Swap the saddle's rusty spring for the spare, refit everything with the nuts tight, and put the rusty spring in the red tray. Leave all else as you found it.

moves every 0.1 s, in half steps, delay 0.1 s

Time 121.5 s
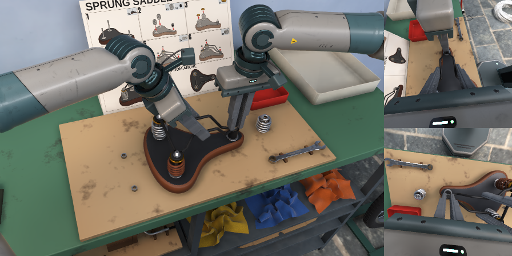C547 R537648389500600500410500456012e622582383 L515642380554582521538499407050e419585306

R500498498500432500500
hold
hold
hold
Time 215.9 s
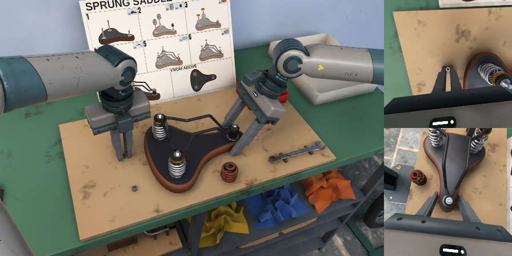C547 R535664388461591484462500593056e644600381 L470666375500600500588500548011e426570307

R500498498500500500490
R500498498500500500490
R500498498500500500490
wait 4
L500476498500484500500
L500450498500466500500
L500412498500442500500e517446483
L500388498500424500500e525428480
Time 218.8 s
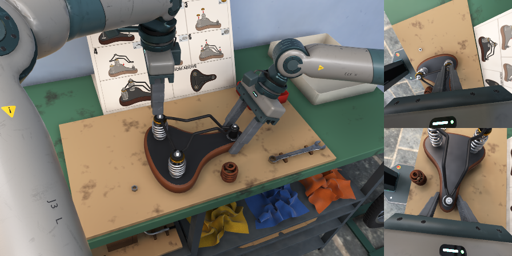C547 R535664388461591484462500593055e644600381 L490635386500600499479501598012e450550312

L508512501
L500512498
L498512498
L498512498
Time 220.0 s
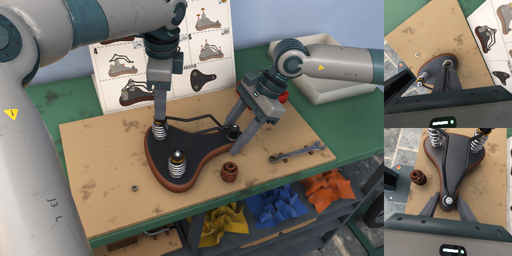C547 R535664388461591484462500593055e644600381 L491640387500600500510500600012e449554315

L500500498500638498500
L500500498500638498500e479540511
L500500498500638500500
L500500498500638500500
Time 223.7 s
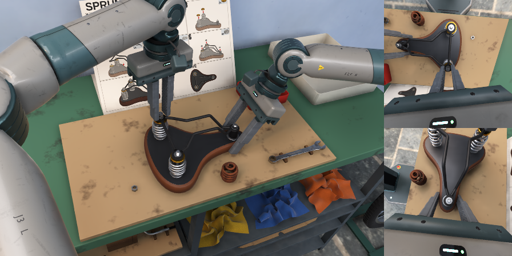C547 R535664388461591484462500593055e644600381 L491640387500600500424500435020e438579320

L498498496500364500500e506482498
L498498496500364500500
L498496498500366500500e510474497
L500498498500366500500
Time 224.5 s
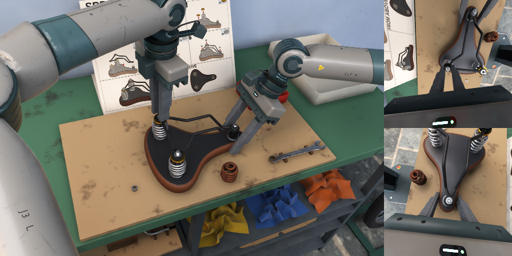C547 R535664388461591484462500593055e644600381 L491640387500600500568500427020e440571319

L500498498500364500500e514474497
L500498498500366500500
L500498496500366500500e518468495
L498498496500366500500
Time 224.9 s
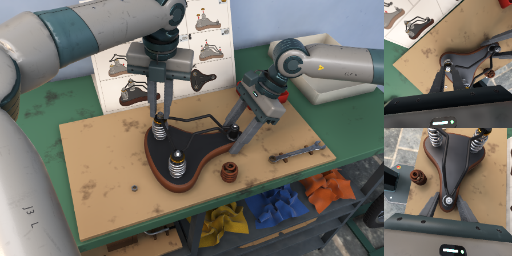C547 R535664388461591484462500593055e644600381 L491640387500600500600500498020e442566317

L498496498502366500500
L498496498500366500500e520470495
L500498498500366500500
L500498498500364500500e526466496
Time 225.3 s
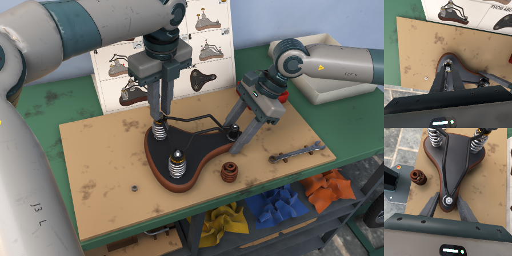C547 R535664388461591484462500593055e644600381 L491640387500600500571500571020e445560316

L500498496500364500500
L498496498502366500500e528466494
L498498496502366500500
L498496498502390500500
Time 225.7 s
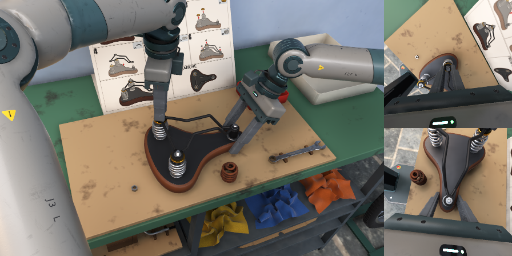C547 R535664388461591484462500593055e644600381 L491640387500600500497500600020e449554315

L498496498500432500500
L498498498
hold
L500498496500498500480
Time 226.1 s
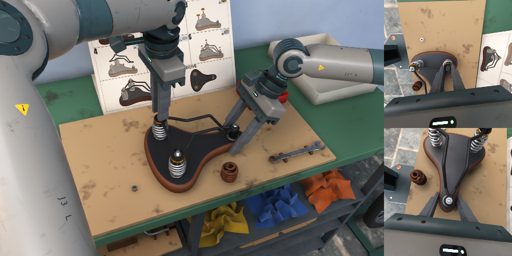C547 R535664388461591484462500593055e644600381 L491640387500600499450500587020e452550314

Le504500502
hold
hold
L500498498502526500500
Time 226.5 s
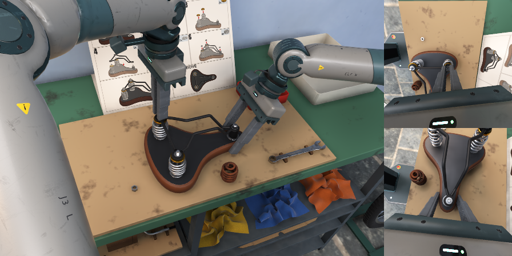C547 R535664388461591484462500593055e644600381 L491640387500600499450500586012e453550314

L500498498502568500500e484524507
L498498498500606498500
L498498498500626498500e471542512
L498498498500632498500
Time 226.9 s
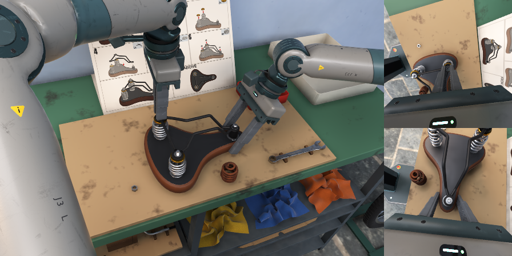C547 R535664388461591484462500593055e644600381 L491640387499600500479500598012e450552314

L500498496500634500500e475542512
L500498496500634500500e479540513
L500498496500634500500
L500498496500634500500e483540513
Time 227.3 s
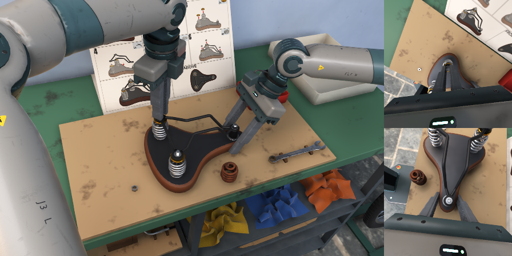C547 R535664388461591484462500593055e644600381 L491640387500600500556500583012e445559316

L500498496500634500500
L498498496498634500500e487538511
L498498498498636500500
L498498498498636500500e491536511
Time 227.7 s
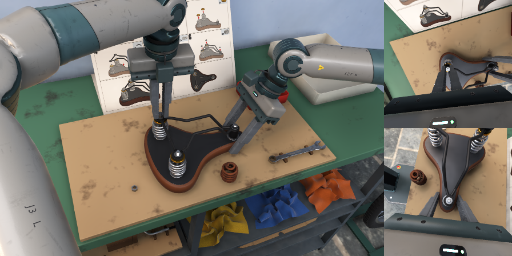C547 R535664388461591484462500593055e644600381 L491640387500600500598500518012e442565317

L498498498500634500500
L498498496500634500500e493530510
L498498496500634500500
L498498496500634500500e495528510
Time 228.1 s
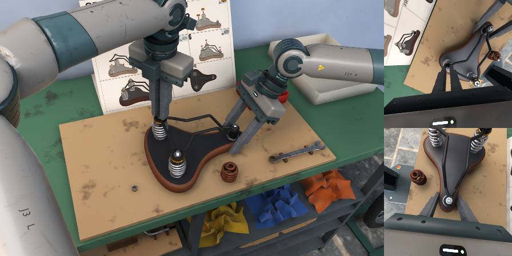C547 R535664388461591484462500593055e644600381 L491640387500600500581500441012e440570318

L498498498500634500500
L498498498500634500500e497526508
L498498498500634500500
L498498498500634500500e499524508
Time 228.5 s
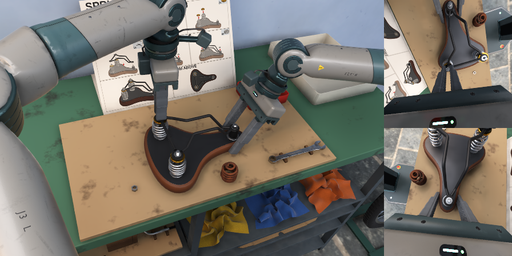C547 R535664388461591484462500593055e644600381 L491640387500600500514500401012e439575319

L498498498500636500500
L498498498500636500500e499524508
L498498496500636500500
L498498496500634500500e500520506
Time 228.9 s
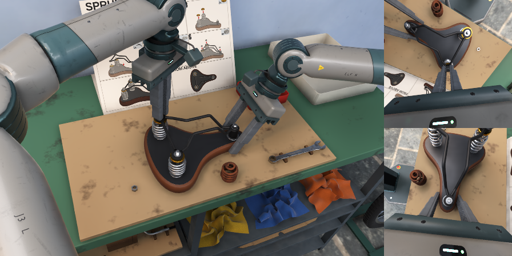C547 R535664388461591484462500593055e644600381 L491640387500600500438500422012e438579320

L500498496500634500500
L500498496500610500500
L500498498500568500500
hold
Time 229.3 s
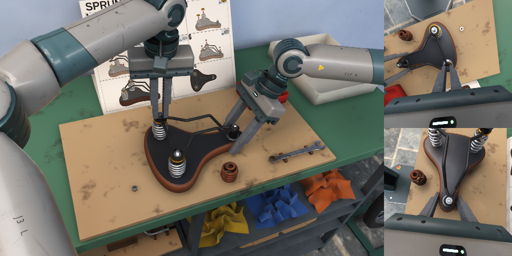C547 R535664388461591484462500593055e644600381 L491640387500600500401500487012e438582321

hold
hold
hold
L500498496500500500510
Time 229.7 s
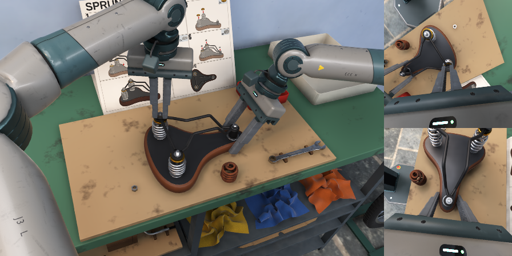C547 R535664388461591484463500593055e644600381 L491640387500600500400500500012e438583321

L500498496500500500508
hold
L498498498
L498498498500492500500
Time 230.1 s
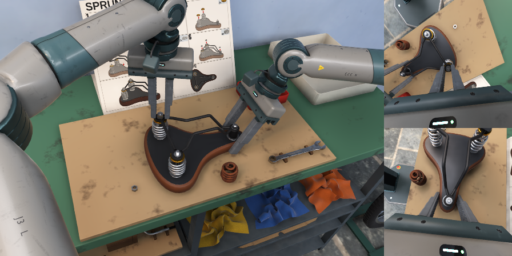C547 R535664388461591484462500593055e644600381 L492640387500600500400500500020e438583321

L498498498500456500500e504492500
L500498496500412500500
L500498496502382500500
L500500498502370500500e504484498
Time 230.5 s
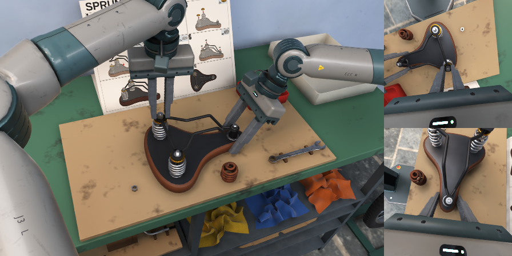C547 R535664388461591484462500593055e644600381 L491640387500600500405500469020e438582321

L498500498500366500500
L498498498500366500500e506478496
L500498496500366500500
L498496498500366500500
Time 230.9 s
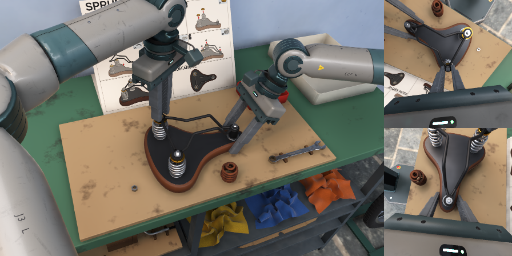C547 R535664388461591484462500593055e644600381 L491640387500600500455500411020e438578320

L500496496500364500500e506480496
L498498498500364500500
L498498498500366500500e510474497
L498498498500366500500
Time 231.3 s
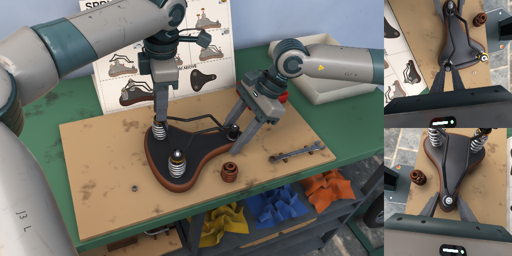C547 R535664388461591484462500593055e644600381 L491640387500600500534500406020e439574319

L498496498502366500500
L500498496500366500500e512476497
L500498496500366500500
L500498496500364500500
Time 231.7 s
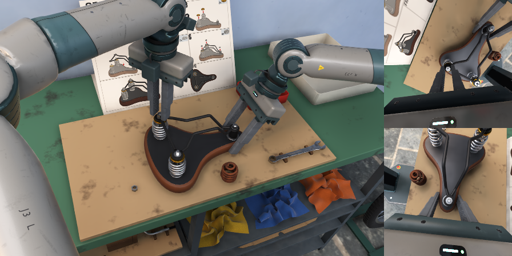C547 R535664388461591484462500593055e644600381 L491640387500600500591500459020e440570318

L500498498500364500500e516472497
L500498498500366500500
L498498498500366500500
L498498498502366500500e518470495
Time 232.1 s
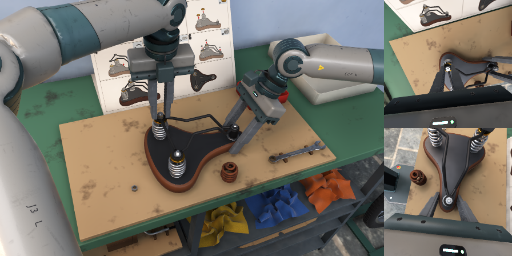C547 R535664388461591484462500593055e644600381 L492640387500600500593500537020e443564317

L498498496502366500500
L500496496502366500500e524466496
L500496496500366500500
L500498498500364498500e528468496
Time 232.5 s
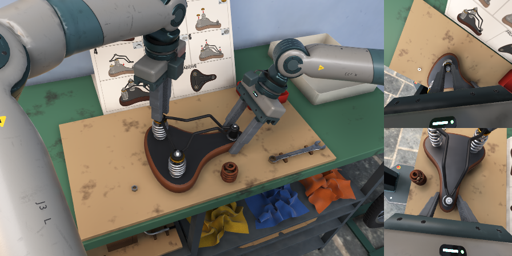C547 R535664388461591484462500593055e644600381 L491640387500600500537500593020e446558316

L498498498500364498500
L498498498502372500500
L498498496500410500500
hold
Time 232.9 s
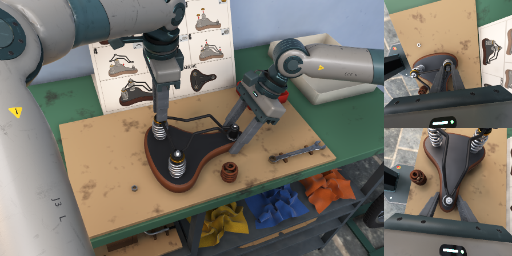C547 R535664388461591484462500593055e644600381 L491640387500600500461500592020e450552314

L498498498
L498498498500498500480
hold
hold
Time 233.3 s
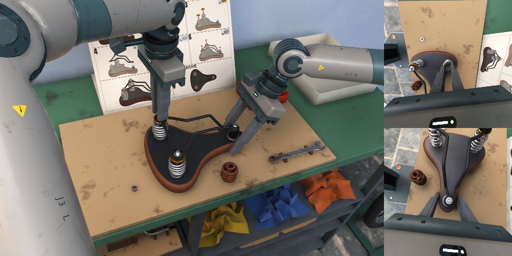C547 R535664388461591484462500593055e644600381 L491640387500600499450501587012e451551314

hold
L500498498502508500500e504500504
L500498498502544500500e494512506
L500498498500586500500
L500498496500618500500e475538510
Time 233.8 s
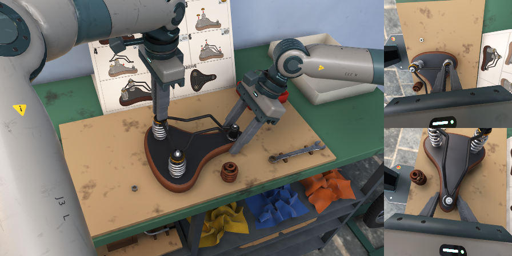C547 R535664388461591484462500593055e644600381 L491640387500600500457500590012e451551314

L500498496500630500500
L500498496500634500500e475540510
L500498496500634498500
L500498496500636498500e479540513
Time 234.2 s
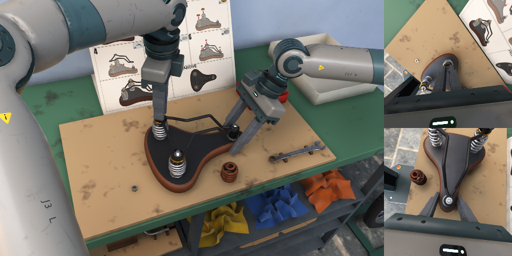C547 R535664388461591484462500593055e644600381 L491640387499600500528500596012e447557315

L500498496500636500500
L500498496500634500500
L500498496500634500500e487540513
L498498498500634500500
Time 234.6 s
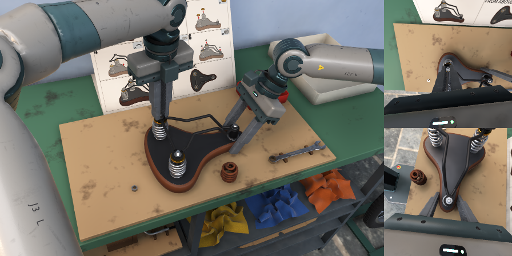C547 R535664388461591484462500593055e644600381 L491640387500600500589500546012e443563317

L498498498500634500500e491534511
L498498498500634500500
L498498498500634500500e493530510
L498498496500634500500
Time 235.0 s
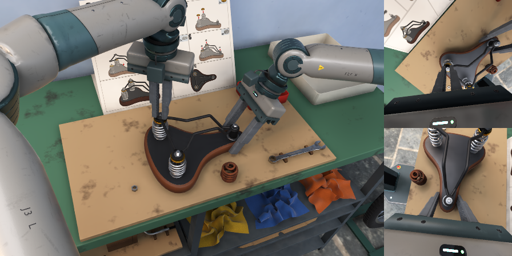C547 R535664388461591484462500593055e644600381 L491640387500600500595500468012e440569318

L498498496500634500500e495530510
L498498496500636500500
L498498498500636500500e497528510
L498498498500634500500
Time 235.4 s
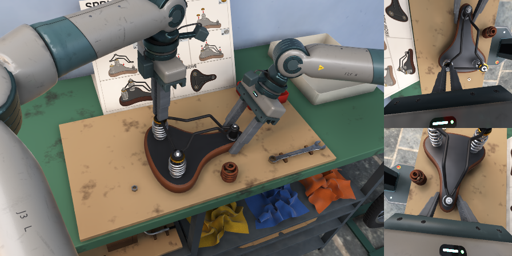C547 R535664388461591484462500593055e644600381 L492640387500600500543500409012e439574319

L498498498500634500500e499524510
L498498498500634500500
L498500498500634500500e499524508
L498500498500634500500
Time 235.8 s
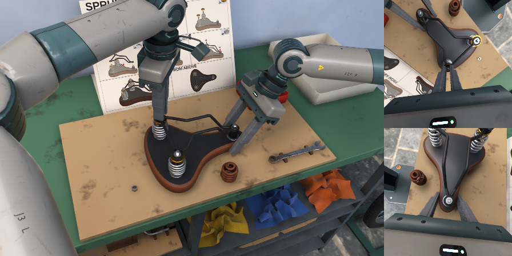C547 R535664388461591484462500593055e644600381 L491640387500600500464500407012e438578320

L498500498500636500500e500522506
L498500498500636500500
L498500498500628500500
L500500498500590500500
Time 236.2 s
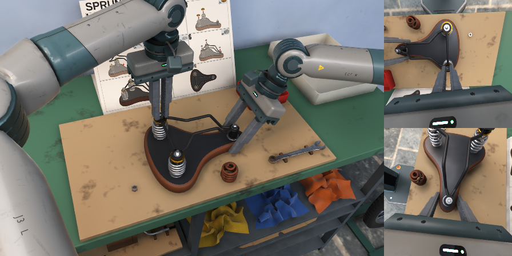C547 R535664388461591484462500593055e644600381 L491640387500600500408500461012e438581321

hold
hold
hold
hold
